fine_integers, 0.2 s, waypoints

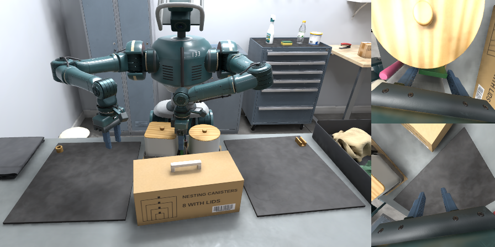R 460 -260 173, -1 0 -100, 86 -50 0, 40. L 335 -6 85, 0 1 -100, 99 -16 0, 69. Base. Camera 1255 -32 696, -87 4 -49, 4 100 0
46000,-25999,17323,-27238,-15647,144,3976,33532,-584,8452,-23893,-20331,-61,6928,0,0,0

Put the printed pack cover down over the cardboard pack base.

45998,-26000,17325,-27239,-15647,145,3976,33527,-578,8468,-23893,-20329,-61,7628,-4,7,1
